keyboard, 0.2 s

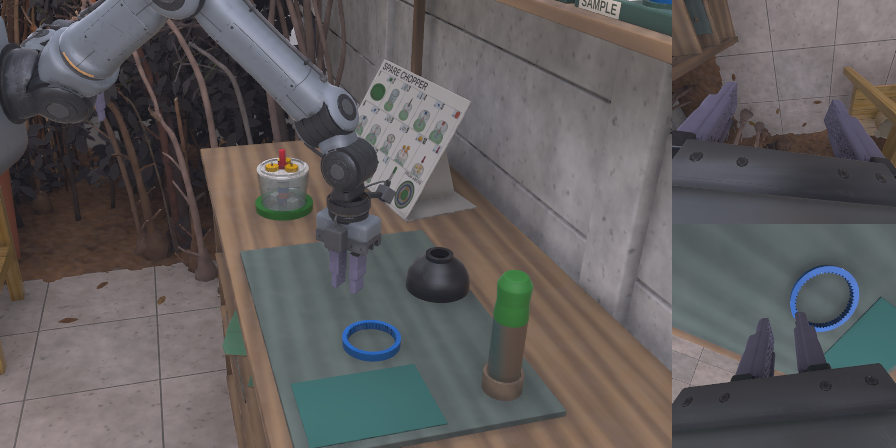R 20 608 1006, -1 100 1, 83 1 -56, 25. L -667 576 1791, 0 100 0, -100 0 3, 94. Base. Camera 716, 0 45 89, 100 0 0

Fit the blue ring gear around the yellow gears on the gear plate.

R> d5 f14 s13
